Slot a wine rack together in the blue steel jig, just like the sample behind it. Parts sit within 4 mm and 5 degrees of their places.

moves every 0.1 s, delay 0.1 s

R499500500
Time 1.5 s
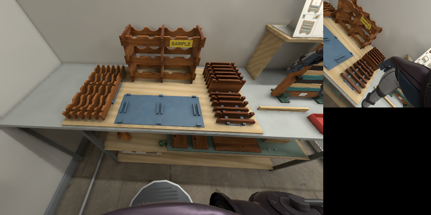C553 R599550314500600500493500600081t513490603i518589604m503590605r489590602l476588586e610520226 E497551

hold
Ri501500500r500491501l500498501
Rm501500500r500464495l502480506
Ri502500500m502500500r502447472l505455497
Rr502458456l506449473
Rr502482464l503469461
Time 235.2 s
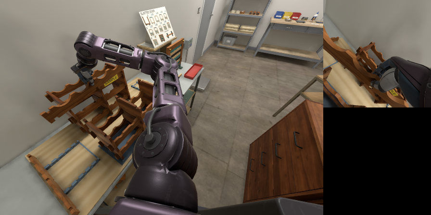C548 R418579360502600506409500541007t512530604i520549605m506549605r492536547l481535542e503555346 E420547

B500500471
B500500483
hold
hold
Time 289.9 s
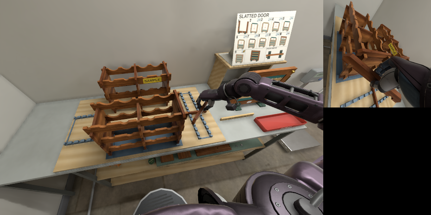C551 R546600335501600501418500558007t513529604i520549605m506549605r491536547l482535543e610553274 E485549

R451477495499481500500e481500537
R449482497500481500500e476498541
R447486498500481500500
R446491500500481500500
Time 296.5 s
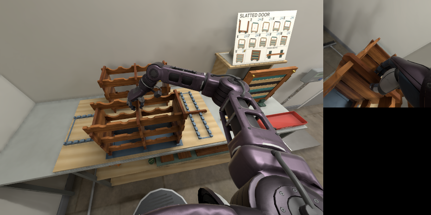C551 R472604339498600500402498481018t512524604i519555606m504554605r492534551l483531550e555564319 E485549

R499474498t501506498i500497499m500498499r500500501l500501499
R499473499t500498500i500501500m500501500r499500501l499500500
R499477498t500503500i500498500m500499500r499500500l500500499
R500485499t500507498i500497499m500497499r500500498l500500498
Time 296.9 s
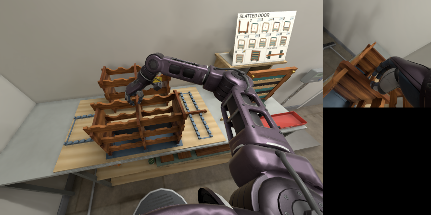C551 R472595339498600500402498481014t513527603i520553605m505554604r492534555l482533550e555559320 E485549

Rt501512496i499494498m500495498
R499499499t500496501i500502500m500501501r500500501l500500501
hold
R499500498
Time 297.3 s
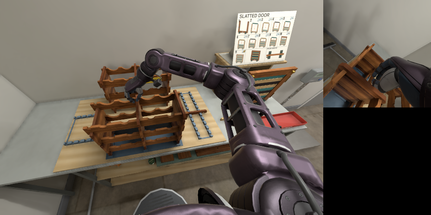C551 R472592339498600500402498481007t513531603i519551604m505552604r492533554l482533549e555557320 E485549

B502497500
B510487500
B519474500
B527463500
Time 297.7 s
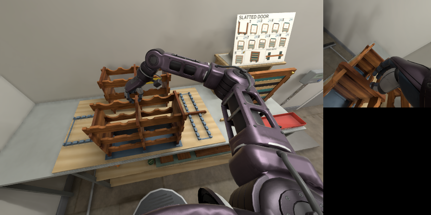C550 R472592339498600501402499481015t513526604i520553605m505553605r491534555l482533550e556557321 E485549

B529459500
B527462500
B521471500
B512485500
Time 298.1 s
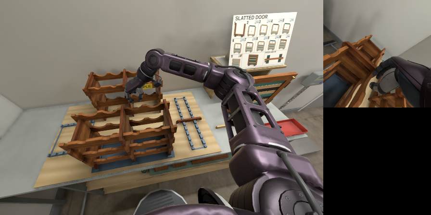C551 R471593338498600500402498481015t513526604i520553605m505553605r491534555l482533550e553557317 E485549

hold
hold
hold
hold
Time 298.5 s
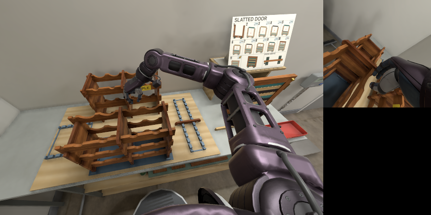C551 R471592338498600501402498481015t513525604i520553605m505553605r491534555l482533550e556557321 E485549

hold
hold
hold
hold
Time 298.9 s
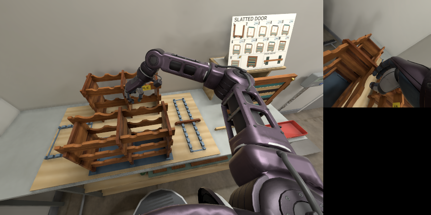C551 R472592338498600500402498481015t513525604i520553605m505553605r491534555l482533550e555557320 E485549

hold
hold
R508502507500501500500
R516506516500502500500
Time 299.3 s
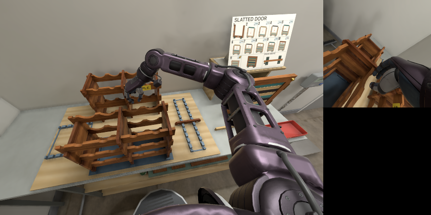C551 R472592339498600500402498481015t513525604i520553605m505553605r491534555l482533550e555557320 E485549

R526511525500507500500
R532515529500512500500
R534517528500516500500
R532518524500518499500
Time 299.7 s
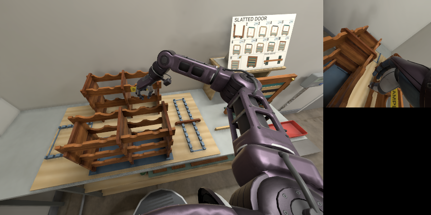C551 R483597349498600500400498493015t513525604i520553605m505553605r491534555l482533550e561560318 E485549

R529519519500519499500
R527519517500519499500e520504491
R527519515501519500500e520501491
R528520514501519500500
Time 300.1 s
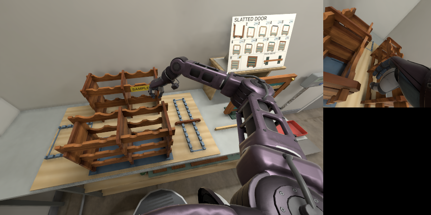C551 R495605358499600500402499519015t513525604i520553605m505553605r491534555l482533550e570562315 E485549

R528522512500519500500
R527522511500519500500
R527523510500519499500
R526524508500519499500
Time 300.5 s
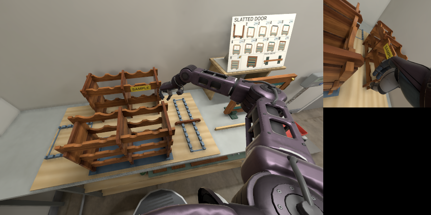C551 R507614364499600500411499545015t513525604i520553605m505553605r491534555l482533550e577564311 E485549

R527526506500520499500
R526526505501519500500
R527527504501519500500
R526527503500519500500
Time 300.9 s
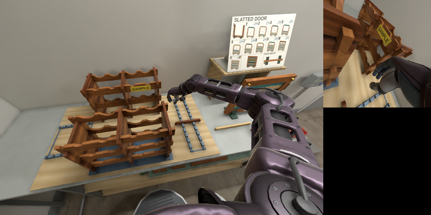C551 R518625367499600500426499567015t513525604i520553605m505553605r491534555l482533550e582567307 E485549

R525527502500520500500
R524528501500520499500
R524529499500519499500
R523529498500519500500
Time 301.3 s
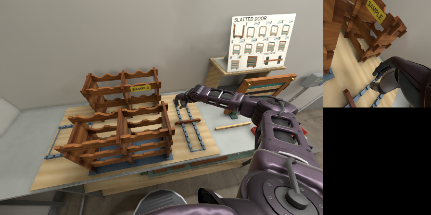C551 R528637368500600500447500585015t513525604i520553605m505553605r491534555l482533550e585572303 E485549

R524530496500519500500
R524531495500518499500
R523532494500515499500
R521533492500512500500
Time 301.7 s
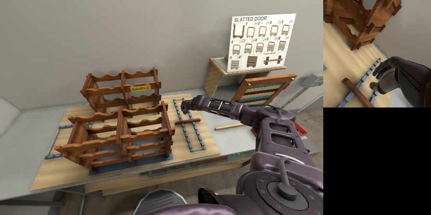C551 R538649367500600500471500596015t513525604i520553605m505553605r491534555l482533550e587577300 E485549

R517528492501508500500e501510494
R513523493501505499500
R508516495
R505512496500501500500
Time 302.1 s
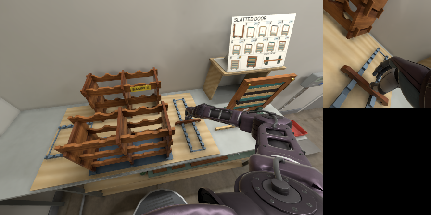C551 R545661364500600500481500598015t513525604i520553605m505553605r491534555l482533550e587582297 E485549

R502506498
hold
R499500499
hold
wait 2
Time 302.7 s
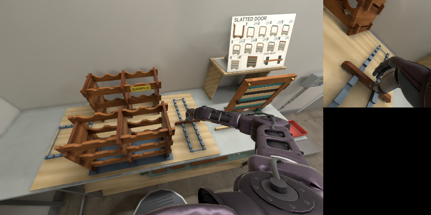C551 R546663364500600500481500598015t513525604i520553605m505553605r491534555l482533550e587584296 E485549

R501506501
R502513502
R501517501
R499516500
R499514499
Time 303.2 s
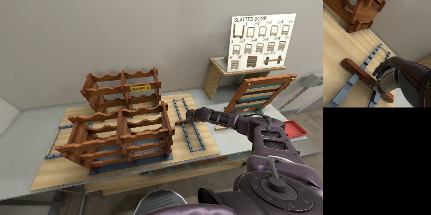C551 R547668364500600500481500598015t513525604i520553605m505553605r491534555l482533550e585586297 E485549

R499512499
R500507499500500500500
hold
hold
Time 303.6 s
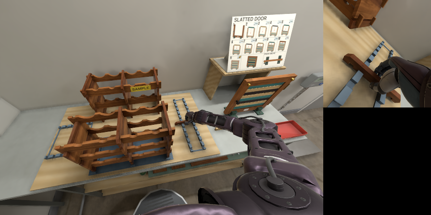C551 R547673364500600500481500598015t513525604i520553605m505553605r491534555l482533550e583589297 E485549

hold
R499500499
Rt500505500i500497500m500495500
hold
Ri500497500m500495500
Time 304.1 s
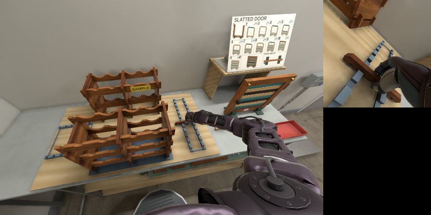C551 R547673364500600500481500598011t513528604i520552605m505551605r491534555l482533550e583589297 E485549

Rt500499500i500496501m500500499
Ri500498501
Rt501510497i500498499m500495498r500500499
Rt502520493i499494496m500490496r500500498l501500498
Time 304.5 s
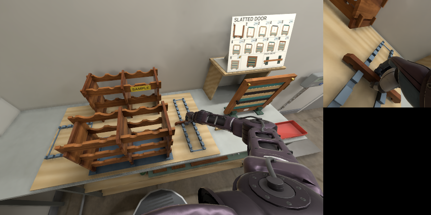C551 R547673364500600500481500598011t513527605i520550606m505550605r491534555l482533550e583589297 E485549

Rt503525490i498491495m500488495r500500497
Rt502523490i498490495
Ri498490496r500500498l501500498
Rm498488494r500500498
Rr500500498l500500498
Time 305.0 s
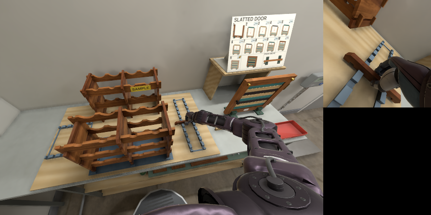C551 R547673364500600500481500598007t513531604i519550604m507549605r492533552l483533547e583589297 E485549

hold
Rr500500498l500500498
R499499500
R499494500
R499486500t502521491r500501498l500501499
R496476501
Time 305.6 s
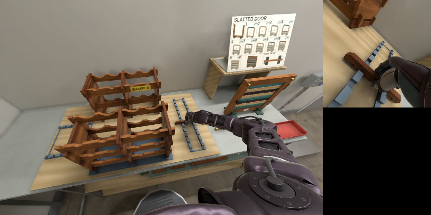C551 R547672364500600500481500598007t513531604i519550605m506549605r492533549l482533544e583589297 E485549

R491466504
R483459508
R477453510
R472451510499497500500r500501499l500501499e498479513
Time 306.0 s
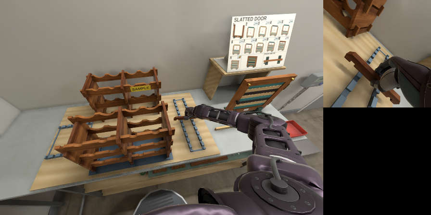C551 R544660367500600500481500598007t513531604i519550605m506549605r492534548l482534544e586583298 E485549

R470450509499493500500e496478514
R470450508500488500500e496478513
R469450506500484500500
R468450504500482500500m499487494r499501500
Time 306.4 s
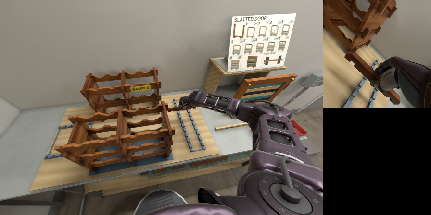C551 R532640370500600500473500596007t513531604i519550605m506549605r492535547l482535543e585575303 E485549

R466451502500480500500
R465452500500480500500
R465453497500480500500
R464453494500480500500
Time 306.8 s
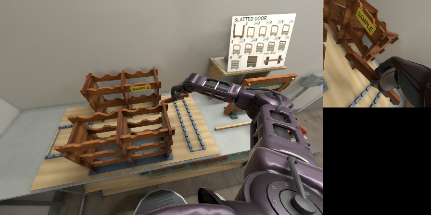C551 R519620372500600500448500585007t513530604i519550605m506549605r491536547l482535543e581567308 E485549

R463455490500480500500
R462458485500481500500e485482511
R463462480500481500500
R465467476500483500500
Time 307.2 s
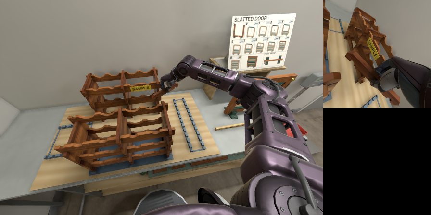C551 R504602368500600500426500568007t514530604i519550605m506549605r491536547l481535543e575560313 E485549

R467473472500486500500
R472482472500490500500
R479489474500494500500
R485494478499497500500
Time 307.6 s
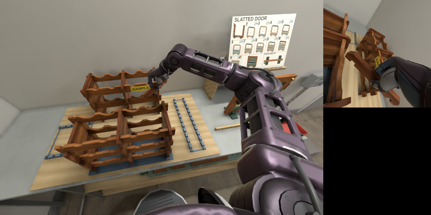C551 R492591358501600501414500551007t514530604i519550605m506549605r491536547l481535543e570556316 E485549

R490497483t501521491i499491497m498487493
R493499489500499500500
R496500494
hold
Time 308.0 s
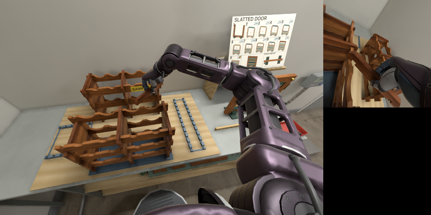C551 R487590351501600500413500549007t514530604i519551605m504548605r491536547l481535543e569556316 E485549

R499499498t500521491i499490496m501489494
hold
hold
hold
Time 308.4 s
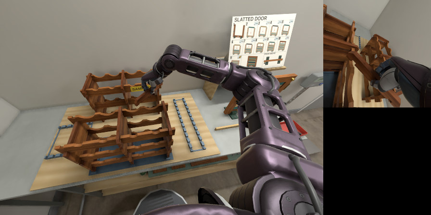C551 R487590351501600500413500548007t514530604i520550605m505549605r491536547l481535543e569556316 E485549

B500500503
B500500511
B500500523
B500500536
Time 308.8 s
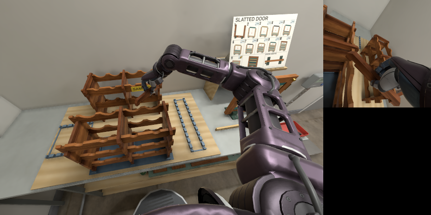C551 R487590351500600500413500549007t514530604i520550605m505549605r491536547l481535543e568556316 E485549

B500500547
B500500558
B500500567
B500500573
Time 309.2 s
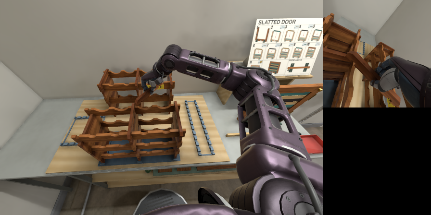C551 R487590351500600500413500548007t514530604i520550605m505549605r491536547l481535543e568556316 E485549

B500500577
B500500580
B500500580
B499500578
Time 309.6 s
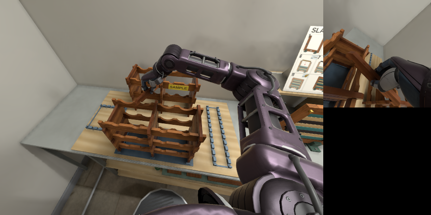C551 R487590351501600500413500548007t514530604i520550605m505549605r491536547l481535543e568556316 E485549

B499500573
B500500568
B500500561
B500500551
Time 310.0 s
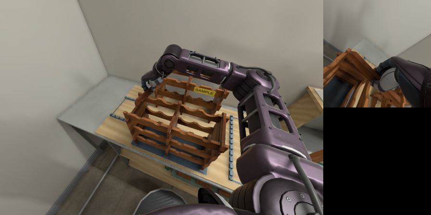C551 R487590351501600500413500548007t514530604i520550605m505549605r491536547l481535543e569556316 E485549

Rt499521491i499491497m499487493 B500500540
B500500528
B500500515
hold
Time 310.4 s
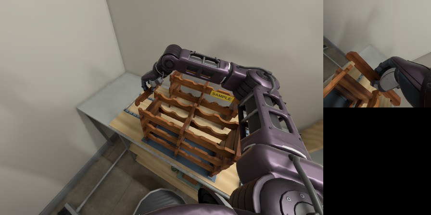C551 R487590351501600500413501548007t513530604i520550605m505549605r491536547l481535543e569556316 E485549

hold
hold
hold
hold
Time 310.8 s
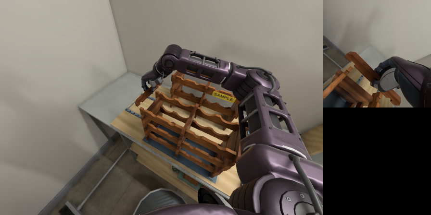C551 R487590351501600500413500549007t513530604i520550605m504549605r491536547l481535543e569556316 E485549

Rl501499503
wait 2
Rl501499502
hold
Rl501499501
hold
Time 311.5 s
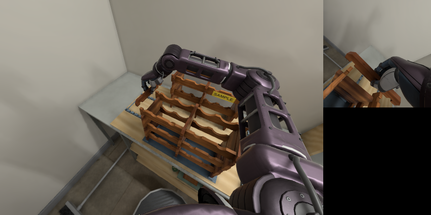C551 R487590351501600500413500549007t513530604i520550605m504549605r491536547l482533546e569556316 E485549

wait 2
R503508498500498499500
R505517498500496499500
R505520498500496499500
R503517498500497499500
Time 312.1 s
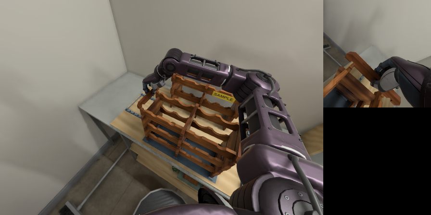C551 R488594351501600500411501545007t513530604i520550605m504549605r491536547l482533546e570557316 E485549

R500511498
R499505498
hold
hold
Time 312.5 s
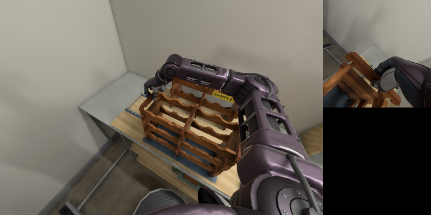C551 R489598351502600500410502544007t513530604i520550605m504549605r491536547l482533546e570560315 E485549

hold
hold
R499500499
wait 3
R499503499501500500500
R499507499
R500509499
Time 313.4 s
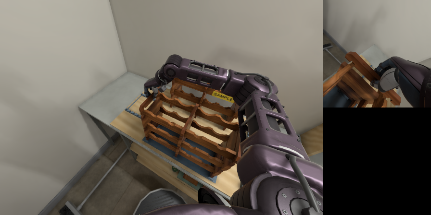C551 R489599351502600500410502544007t513530604i520550605m504549605r491536547l482533546e570560315 E485549

R500509499
R499508499500500501500
R499508498
R499508499
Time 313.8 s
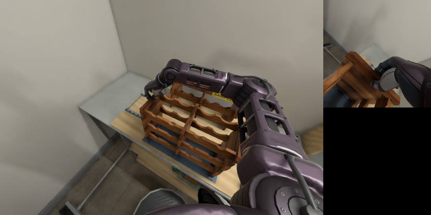C551 R489603351502600501410501544007t513530604i520550605m504549605r491536547l482533546e570562315 E485549

R500507499
R500504500
hold
R499501499
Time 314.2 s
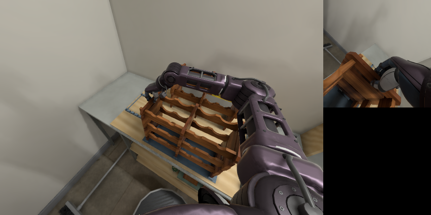C551 R489606351501600501410501544007t513530604i521550605m504549605r491536547l482533546e571564315 E485549

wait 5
Rt495491500i500505500m500505500l500498502
Rt496492499m501505500
Rt497492499
Rt499494499i500505500m501505499l501499502
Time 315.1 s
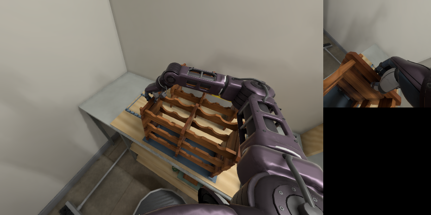C551 R489606351501600501410501544014t510526604i520553605m505552604r491536547l482531548e571564315 E485549

Rt499499500i499502500m499504500
Rt499502501i498500501m498502501l502499501
Rl502499501
Ri498499500l501499501
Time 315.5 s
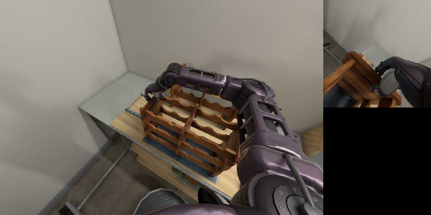C551 R489606351501600501410501544022t508522604i519557605m504556605r491536547l483530550e571564314 E485549

hold
hold
R499491499t504488500i502512500m502512500r501498508l500502500
R498483498t504481500i502519500m502518500
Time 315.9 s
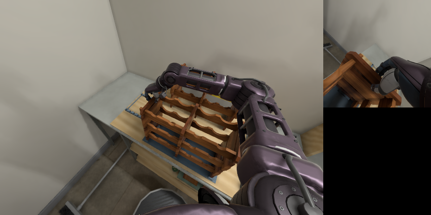C551 R489606351501600501410501544021t508523604i518556605m503557605r491536547l483529550e570564314 E485549

R493473494i502516500l500502501
R485468487l500501500
R473470479l500501500e485483508
R463477472
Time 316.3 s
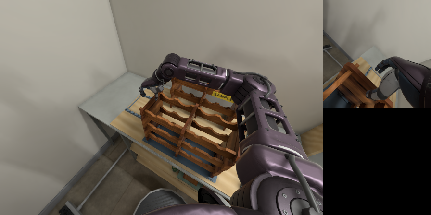C551 R485595348501600501410501544056t512505604i520574605m505574605r492534555l483531551e569560316 E485549

R460485470l500501500
R463490472
R469494476
R475496480
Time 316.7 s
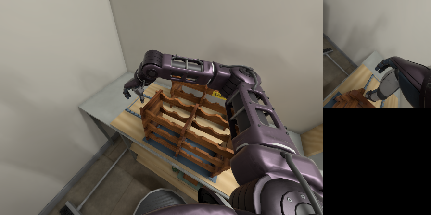C551 R470589337501600501410501544057t512504604i520574605m505574605r492534555l482532551e558555320 E485549

R482498485
R487498489
R493499494
R496499496
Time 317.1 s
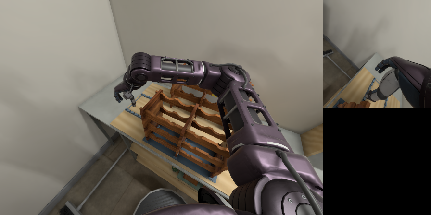C551 R464588331501600501410501544057t512504604i520574605m505574605r492534555l482532551e551555321 E485549

hold
hold
hold
hold
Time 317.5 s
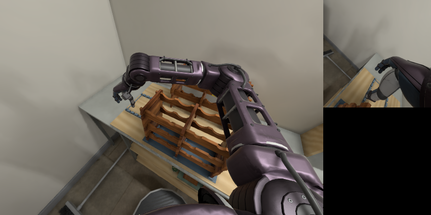C551 R463588331501600501410501544057t512504604i520574605m505574605r492534555l482532551e550555321 E485549

R499500499
hold
hold
hold
